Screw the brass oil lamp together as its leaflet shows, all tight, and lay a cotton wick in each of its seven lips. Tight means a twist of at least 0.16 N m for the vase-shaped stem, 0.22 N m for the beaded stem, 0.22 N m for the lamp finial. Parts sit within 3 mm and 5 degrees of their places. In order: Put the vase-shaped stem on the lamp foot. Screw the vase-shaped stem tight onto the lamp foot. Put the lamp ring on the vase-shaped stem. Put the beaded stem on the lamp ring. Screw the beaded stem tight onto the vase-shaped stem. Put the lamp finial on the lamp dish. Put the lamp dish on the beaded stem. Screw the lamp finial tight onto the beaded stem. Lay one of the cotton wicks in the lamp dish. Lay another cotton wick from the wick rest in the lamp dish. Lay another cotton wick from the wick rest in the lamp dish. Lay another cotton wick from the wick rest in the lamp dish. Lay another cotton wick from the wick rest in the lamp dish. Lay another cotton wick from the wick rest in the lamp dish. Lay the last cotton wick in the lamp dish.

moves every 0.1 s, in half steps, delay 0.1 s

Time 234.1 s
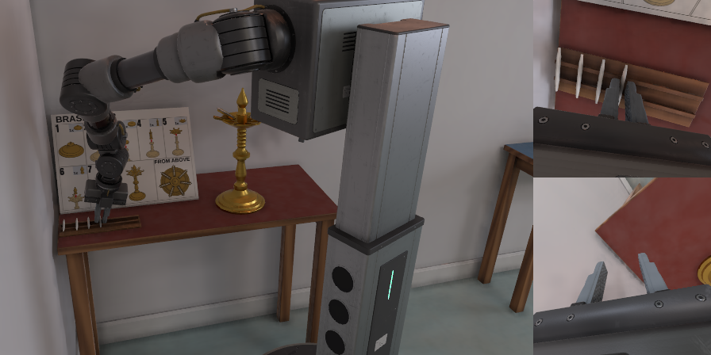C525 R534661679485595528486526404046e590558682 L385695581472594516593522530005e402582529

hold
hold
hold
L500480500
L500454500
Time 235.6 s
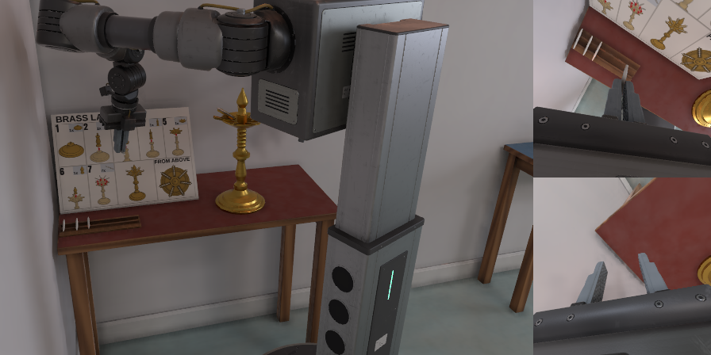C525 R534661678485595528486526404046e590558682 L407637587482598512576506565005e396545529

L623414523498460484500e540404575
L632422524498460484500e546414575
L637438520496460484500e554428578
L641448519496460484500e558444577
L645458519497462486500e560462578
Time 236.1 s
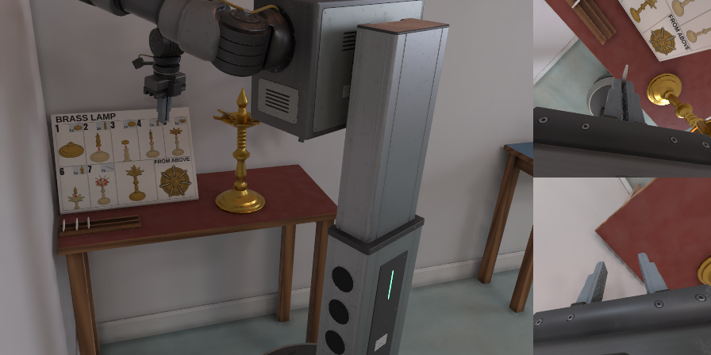C525 R534661678485595528486526404046e590557682 L435620592490599507554500584005e405527543

L649464522495462487500
L651472523495464487500
L652480525495466487500
L650488530496468489500
L646494538495472491500e599502585
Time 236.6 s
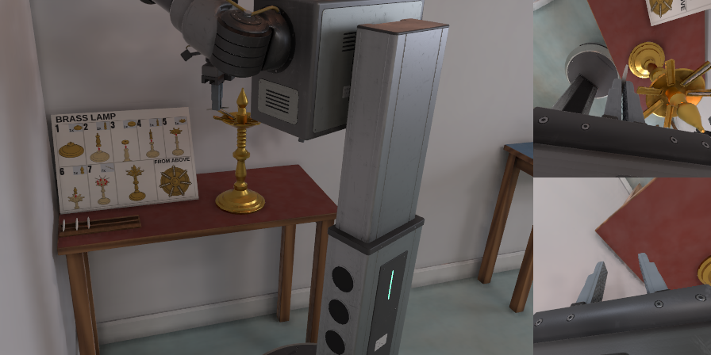C525 R534661679485595528486526404046e590557682 L475612599500600502523498597005e427521568

L638500552495478493500e606506580
L627506567498484494500e607512572
L590514584
L549522593
L506530581
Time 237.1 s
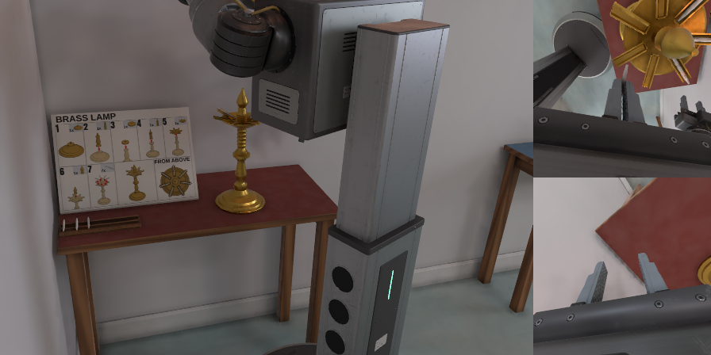C525 R535661679485595528486526404046e590557682 L501615616503600499511501599005e451525584

L486536556502500499500
L481526530
hold
hold
hold
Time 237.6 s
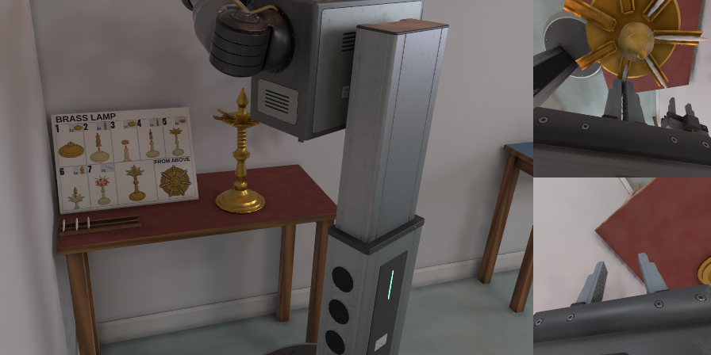C525 R534661679485595528486526404046e590557682 L499619624504600500511500599005e453529586

hold
L500520500
L500538500
L500538500
L498524501
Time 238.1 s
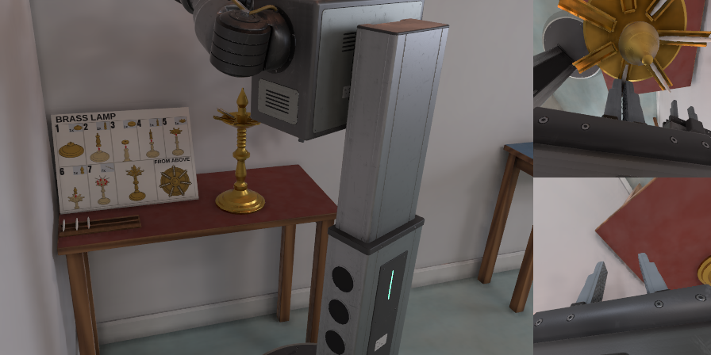C525 R534661678485595528486526404046e590557682 L499624623504600499511500599005e454531587

hold
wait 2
L500500500
hold
L500500500500500500510
L500500500500500500509
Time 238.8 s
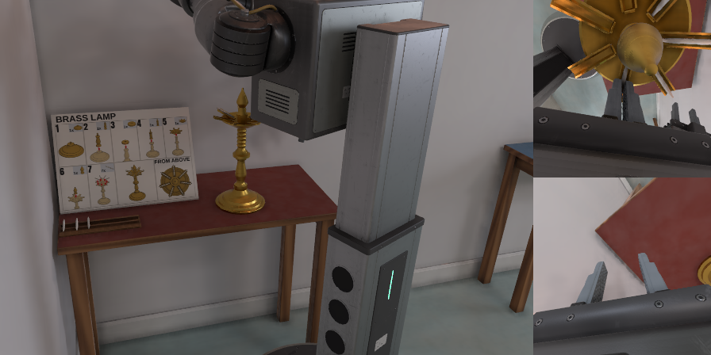C525 R534661679485595528486526404046e590557682 L499626624503600500511500599005e454533587

hold
hold
hold
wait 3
L501472496
L500442489
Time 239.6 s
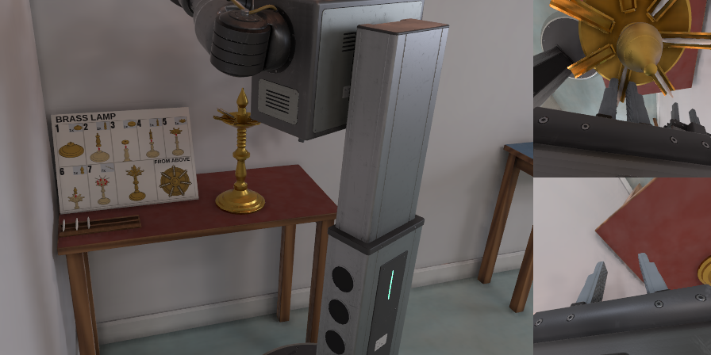C525 R534661679485595528486526404046e590557682 L499625623503600499511500599014e453533587

L492416467
L479412437e456430461
L448432417501504502500e429440447
L416460409501512504500e418436432
L385496419502520506500e409458427
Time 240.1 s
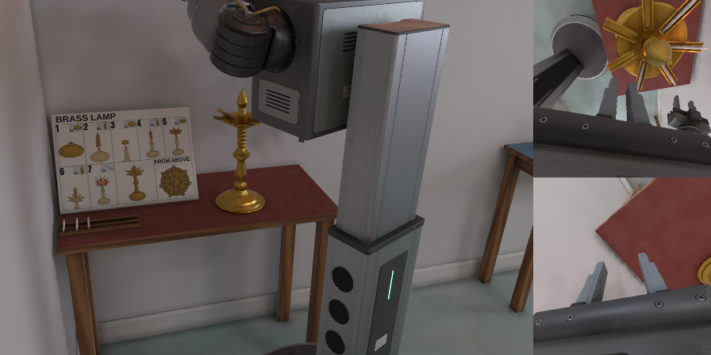C525 R535661678485595528486526404046e590557682 L490608609502600501514499599014e441518577

L367520434502526506500e409482425
L360540449501532508500
L360548462502534510500
L361556468502536512500
L360560472505538513500
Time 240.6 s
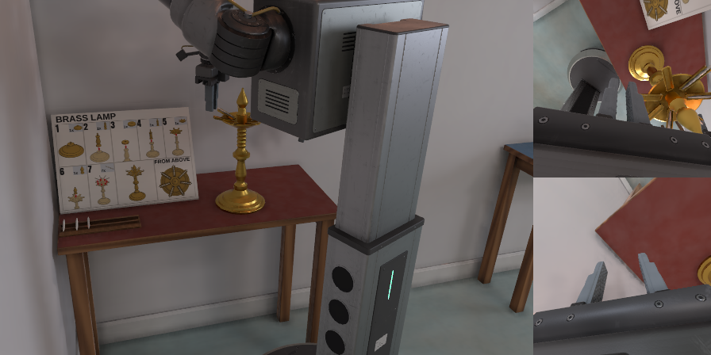C525 R534661679485595528486526404046e590557682 L457617597495600504540498592014e419519559

L361564476503540514500
L362566478504542516500
L366572477502542516500
L370574477502542516500
L372580477500540517500
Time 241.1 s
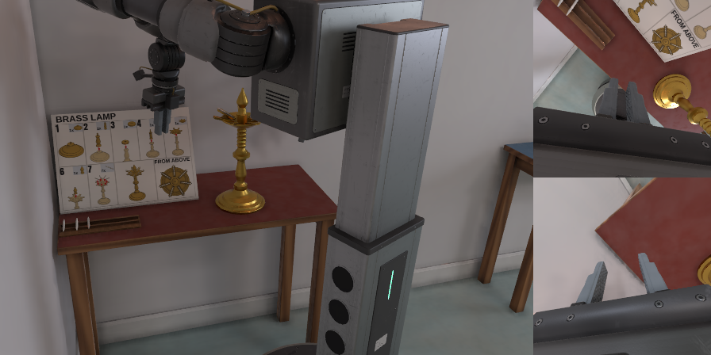C525 R534661678485595528486526404046e590557682 L423634591486599509569503572014e404532543

L376586475500540517500e460574438
L383596472500540517500e463592435
Re499502498 L391602470499538515500e471596438
L401612468499534515500e481600443
L412618468499532515500e491590457
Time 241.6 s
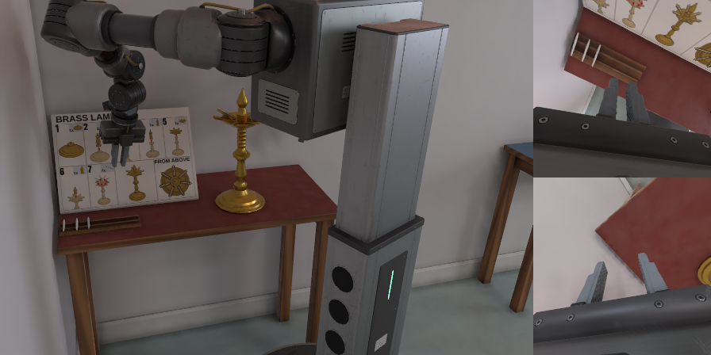C525 R534661678485595528486526404046e590557682 L398655584478597513587513548014e397548531

L425626470498528513500e500598466
L435624475498524511500e509598473
L450612480501514508500e515586488
L465590485502508506500e516568498
L483552495e511538507
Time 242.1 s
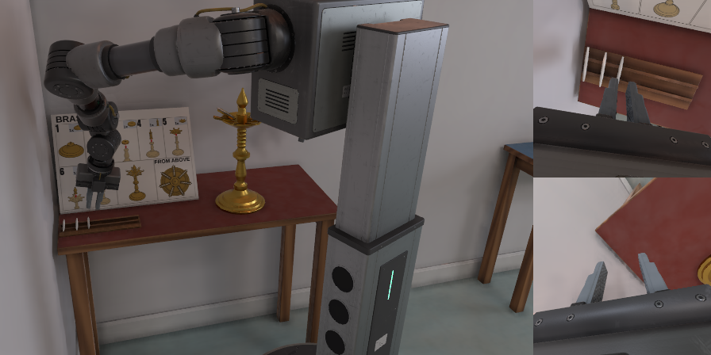C525 R534661678485595528486526404046e590557682 L380686577472595516593522530014e398574524

L496520501e505516502
hold
hold
hold
hold
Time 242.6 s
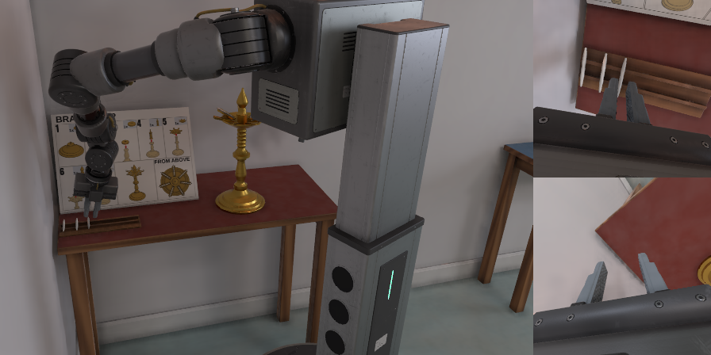C525 R534661679485595528486526404046e590557682 L380689577472594516593523530014e399576524

hold
hold
L501498502
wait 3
L494516502
L489530506
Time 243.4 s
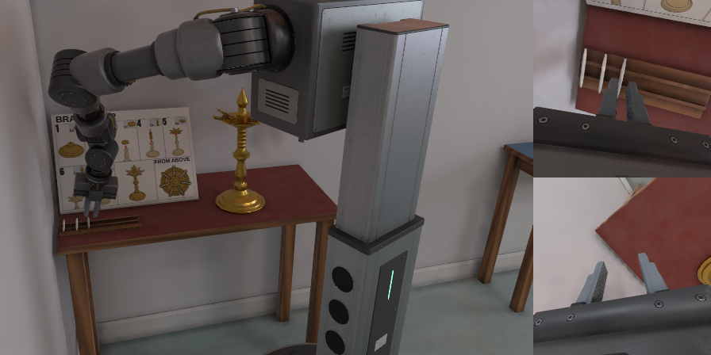C525 R534661678485595528486526404046e590557682 L379689578472594517593523530014e399577524

L488536507
L489528506
L494516502
hold
hold
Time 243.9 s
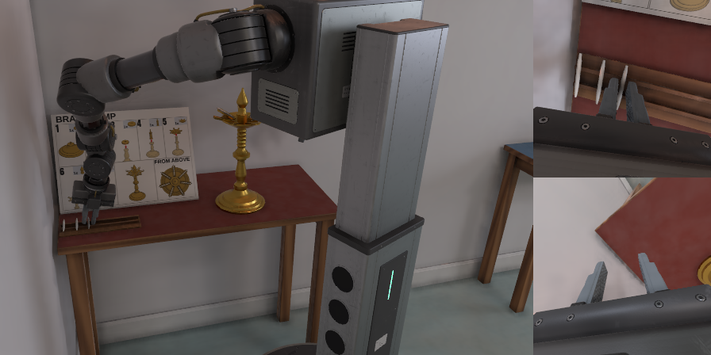C525 R534661679485595528486526404046e590557682 L377695579472594516593523530014e402581527

hold
hold
L500500500500500500487
hold
hold
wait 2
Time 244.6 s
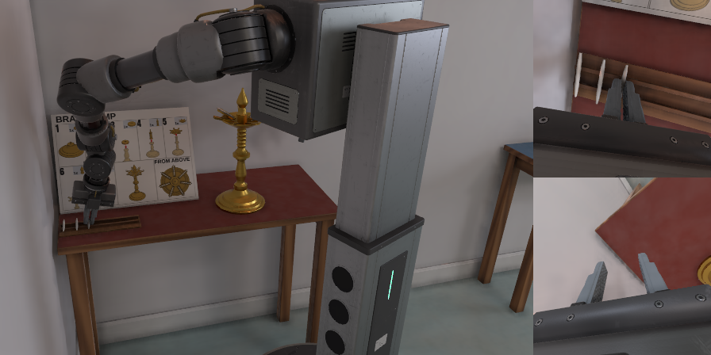C525 R534661678485595528486526404046e590557682 L377695579472594517593523530004e402581527

L500502500
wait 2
L500484500
L502460499
L505422502497506499500
L514396503494514500500
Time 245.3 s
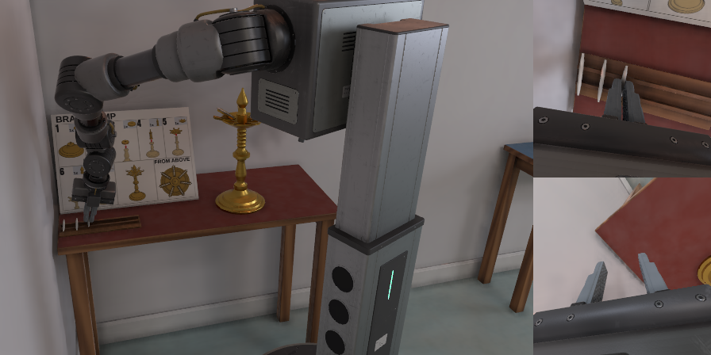C525 R534661679485595528486526404046e590557682 L377692579472594517593523530005e400579526

L529374509489524500500
L541370513487532498500
L555368522484538497500e492394520
L563376526482542498500e500402530
L574380535480546499500e511404543
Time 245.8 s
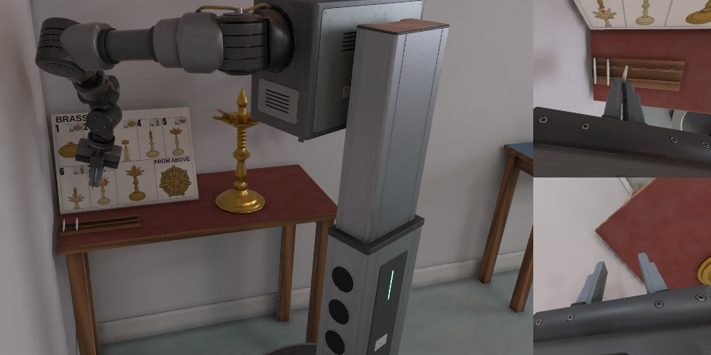C525 R534661678485595528486526404046e590557682 L385663581475596515597524508005e395557524

L582388538482548496500
L588396542482550496500
L593404545482552496500
L600410551483552495500
L603418554485552495500
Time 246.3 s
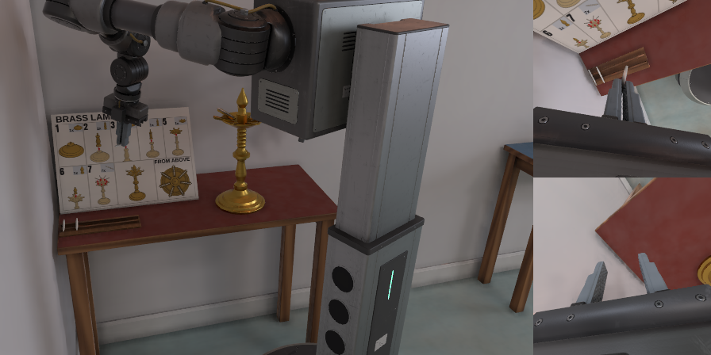C525 R534661678485595528486526404046e590557682 L405636590482598510591520465005e400536535

L611424558485552493500
L613430559486552492500e566442580
L618440559486550492500
L622448560489550493500
L628462560491546493500
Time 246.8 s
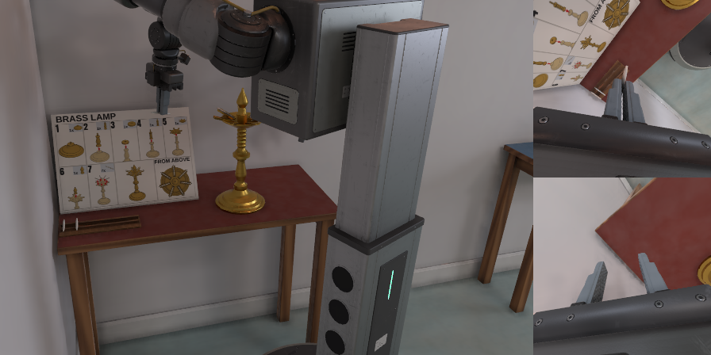C525 R534661679485595528486526404046e590557682 L432618604490599504568510427005e413522553

L629476557493542492500
L629496551493538494500
L620514543495534493500
L593534532498524494500
L556542518499512496500
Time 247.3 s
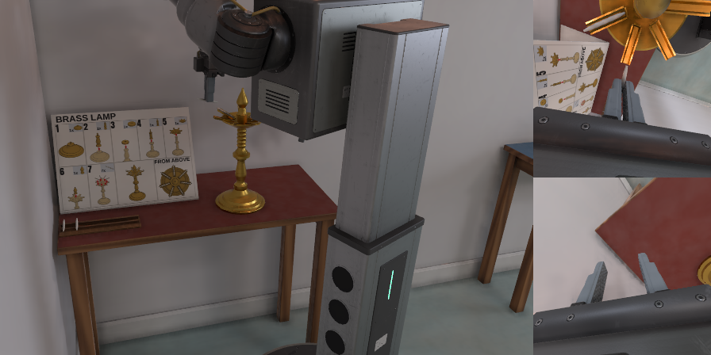C525 R534661679485595528486526404046e590557682 L466614618497600499537500407005e436521575

L522530507
hold
hold
hold
hold
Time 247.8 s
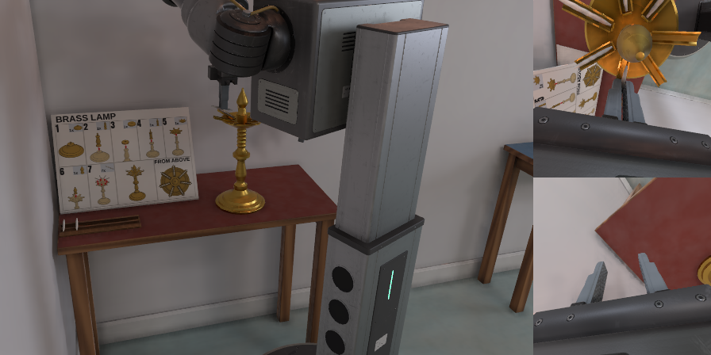C525 R534661678485595528486526404046e590557682 L470619620498600499534500406005e438524577

L501520502
L499538503
L498538501
L498524501
hold
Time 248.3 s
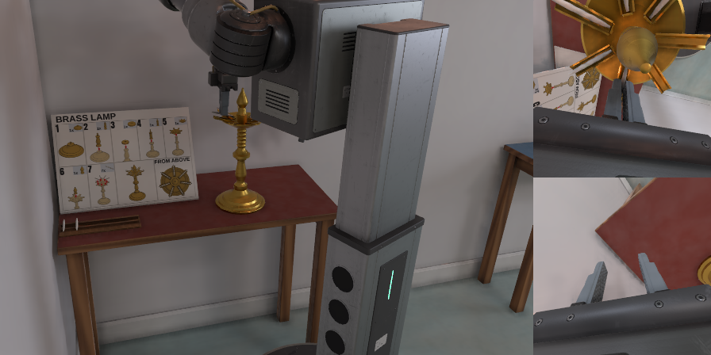C525 R534661679485595528486526404046e590557682 L470625620498600499534500406005e438528578

L502504499
hold
hold
hold
L499500498500500500510
L499500498500500500509
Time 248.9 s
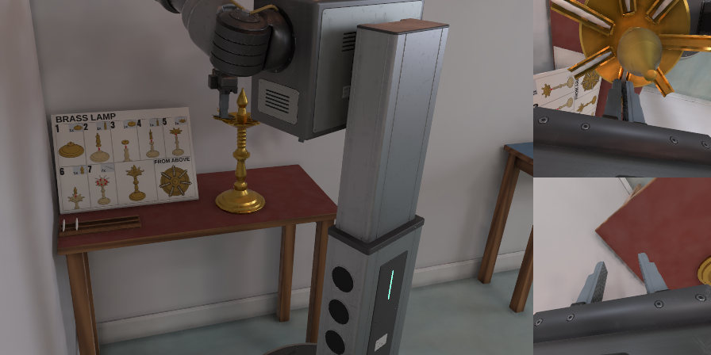C525 R534661679485595528486526404046e590557682 L470626620497600499534500406005e438529579

hold
hold
hold
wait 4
L499474498500498500500
L495448498501496502500
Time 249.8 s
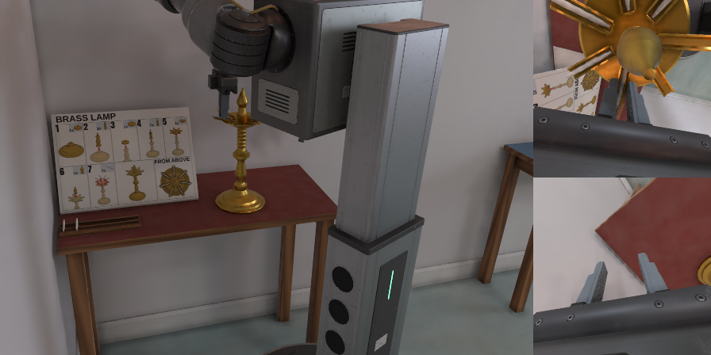C525 R534661679485595528486526404046e590557682 L470625620498600499534500406014e438528578

L477430489503488503500
L456434478503482503500
L424460462503474503500e447464447
L399494452504468505500
L384528445507462506500
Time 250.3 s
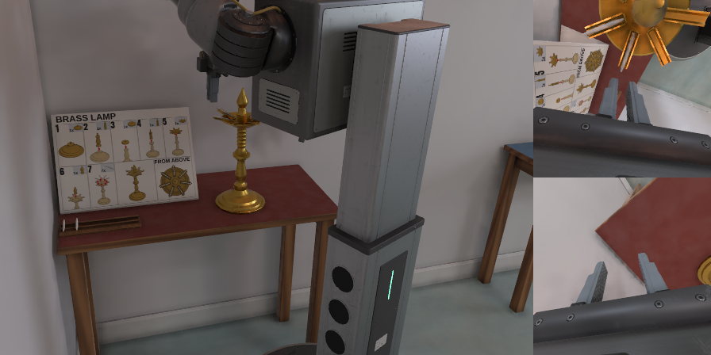C525 R535661678485595528486526404046e590557682 L460613615495600501547503412014e432519571

L381550443507460506500
L386566446508456505500
L392574448509454507500
L397580450511452507500
L399584452513450506500
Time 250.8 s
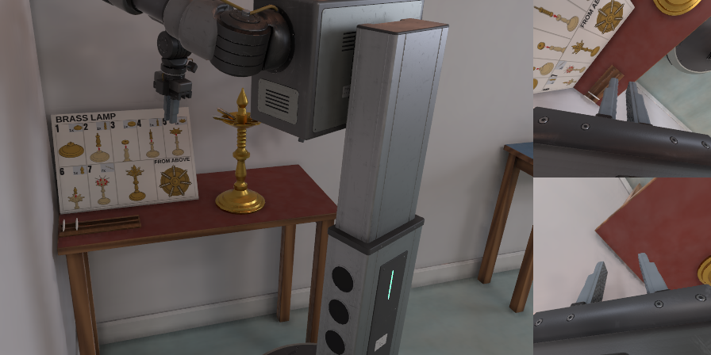C525 R534661678485595528486526404046e590557682 L429629601488599505578513439014e410531552

L401586455513450506500e453562441
L403588455513450506500e459562440
L403590455515452505500e464568443
L405592456517452505500
L405594456517454505500
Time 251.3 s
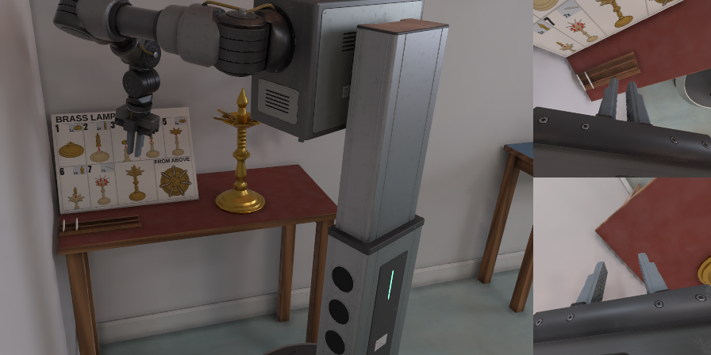C525 R534661679485595528486526404046e590557682 L407649591482598509594520474014e401544540

L406596458517454505500
L406598460516456503500
L409598461516460503500
L412596462516464503500
L419594464513468502500
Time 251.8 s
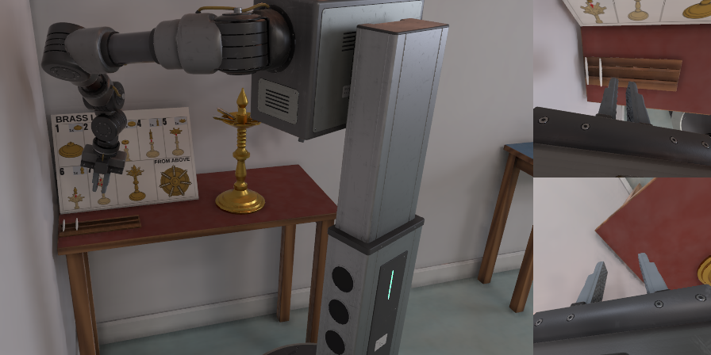C525 R534661678485595528486526404046e590557682 L384673580475596514596523513014e397563526

L434580471511476502500
L455560482509486501500
L478532493
L494510500503498501500
hold
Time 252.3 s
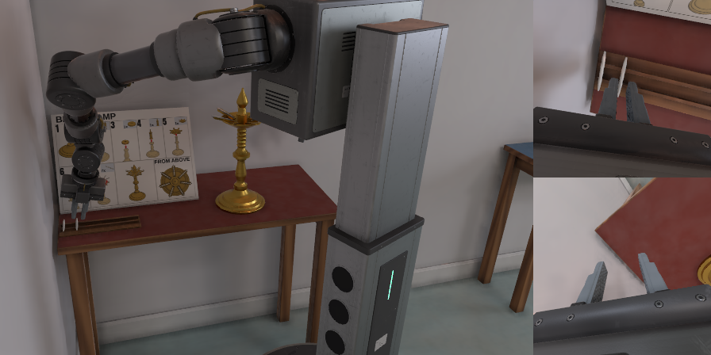C525 R534661678485595528486526404046e590557682 L372689574472595516593522530014e399576522

hold
hold
L494516507
L489528510
L489534510
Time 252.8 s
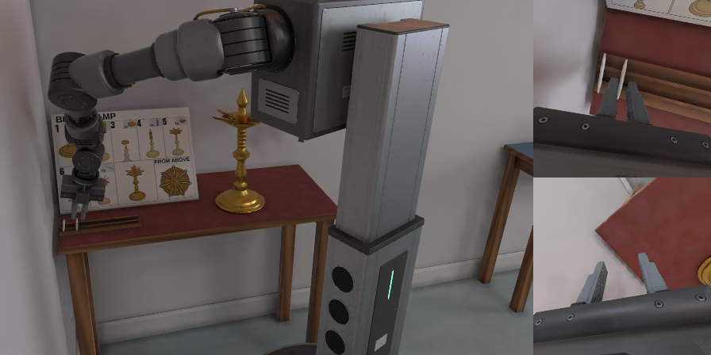C525 R534661678485595528486526404046e590557682 L371690575472594516593523530014e399577522

L492528507
L496518501
hold
hold
hold
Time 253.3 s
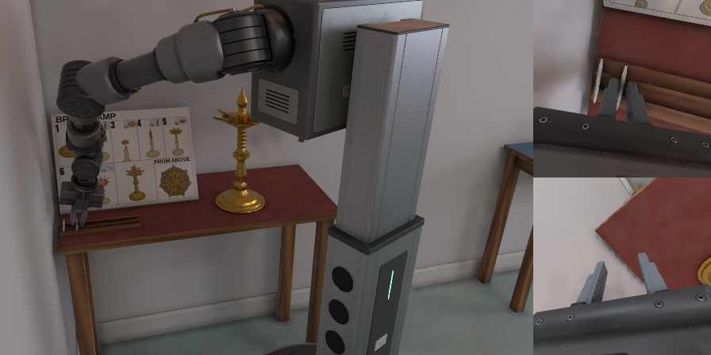C525 R534661678485595528486526404046e590557682 L370695576472594516593523530014e402582526

hold
hold
L500500500500500500487
hold
hold
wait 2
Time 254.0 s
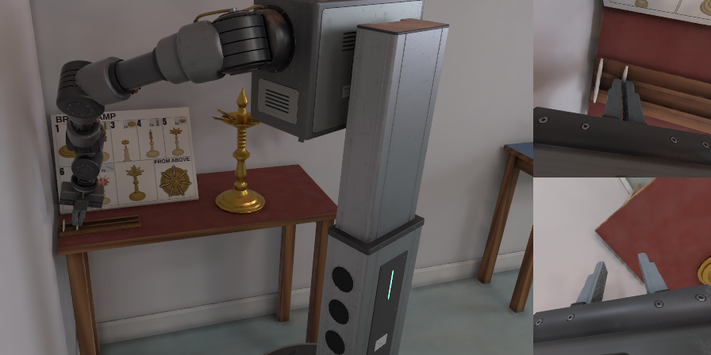C525 R534661678485595528486526404046e590557682 L370695576472594516593523530005e402582526

L500500500
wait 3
L500482500
L505460502
L520430508
L541408513499498498500
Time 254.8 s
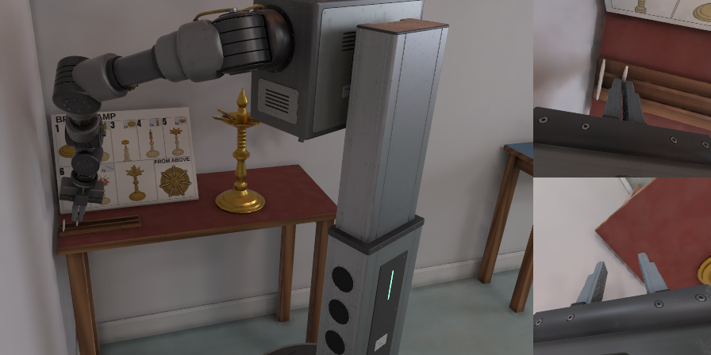C525 R534661679485595528486526404046e590557682 L370690577471594516593523530005e400580525

L563394520498496494500
L580388520497494491500
L592390519497494491500
L598394517496492489500e494430517
L603402513494492489500
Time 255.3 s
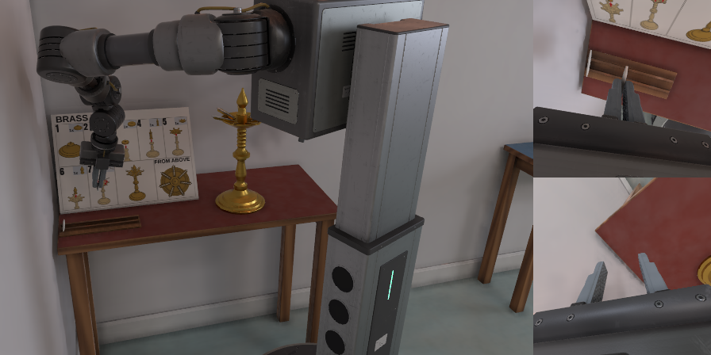C525 R534661678485595528486526404046e590557682 L390662581476596514592518534005e395560522

L609404513493490488500
L616406513493490488500
L617412512493490488500
L619418512493490488500e527426567
L622422513493490486500e536414574
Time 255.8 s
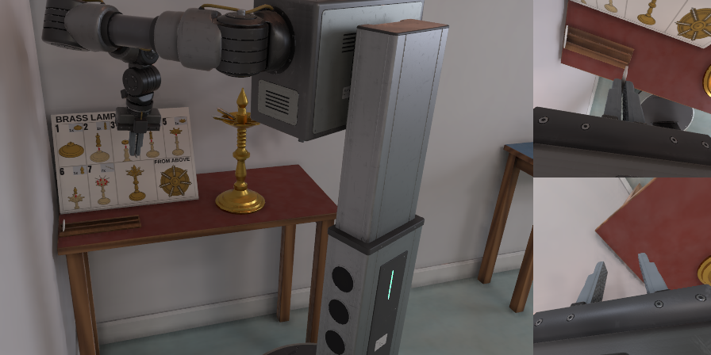C525 R534661678485595528486526404046e590557682 L418639585485598509591511541005e398545534

L626424518491490486500e547410583
L629430521491488486500e556426584
L630436525491488488500e560442582
L634442530493490488500e566450580
L635450536493492488500e579442582
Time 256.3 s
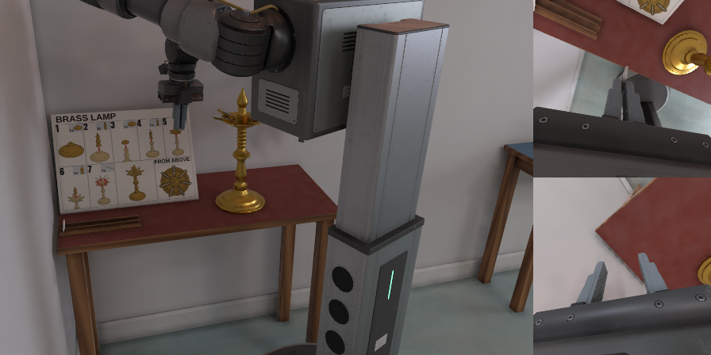C525 R534661679485595528486526404046e590557682 L446624589493600503588505548005e408530549

L633458543494492489500e588450583
L632466552495492491500e592470581
L631476561495492491500e593490581
L621492569495494493500
L607504572
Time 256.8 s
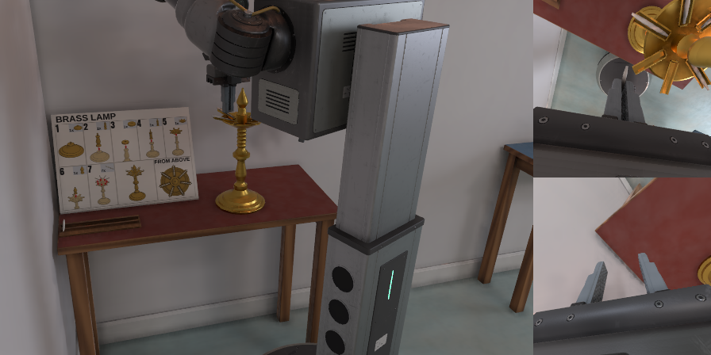C525 R534661679485595528486526404046e590557682 L481615604501600497584501554005e434520574

L579520558
L547528540
L518522521
hold
hold
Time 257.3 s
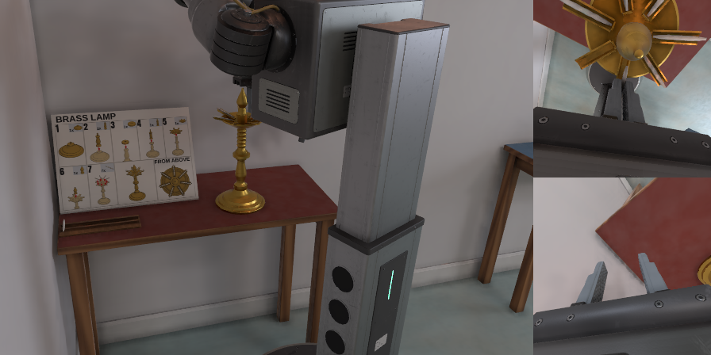C525 R535661679485595528486526404046e590557682 L493619613501600497584500554005e446525582

hold
hold
L500520500
L500538500
L499540498
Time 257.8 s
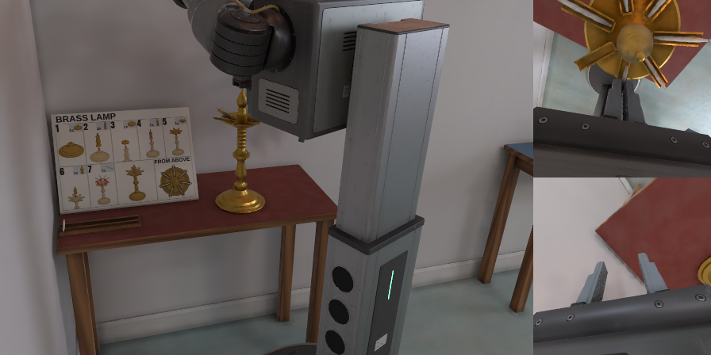C525 R535661679485595528486526404046e590557682 L492623613501600497584500554005e446528583

L498524501
L500510500
hold
hold
hold
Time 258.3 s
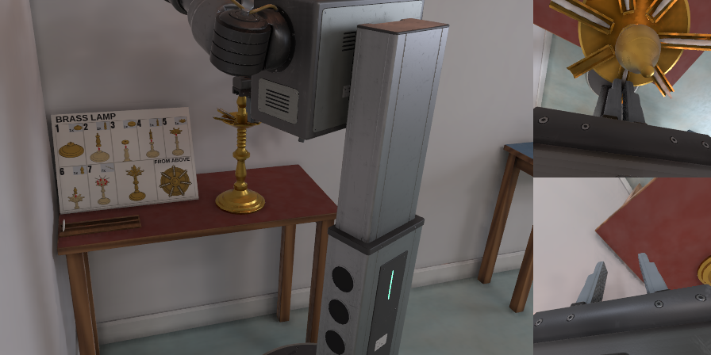C525 R534661679485595528486526404046e590557682 L492626613501600497584500554005e446530583

hold
hold
hold
L497500499
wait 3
L500500500500500500510
L502498499500500500509
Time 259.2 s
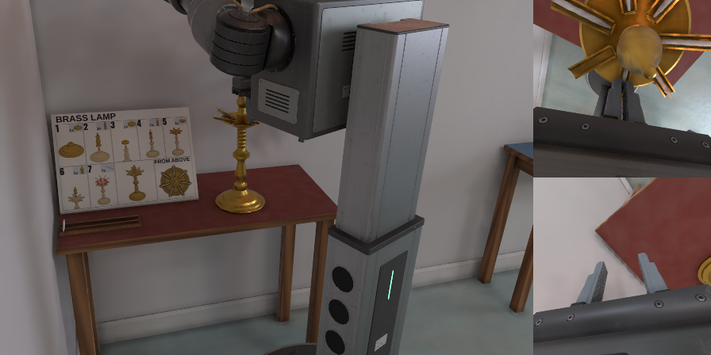C525 R534661679485595528486526404046e590557682 L492626613501600497584500554005e446530583

hold
L499500498
hold
hold
hold
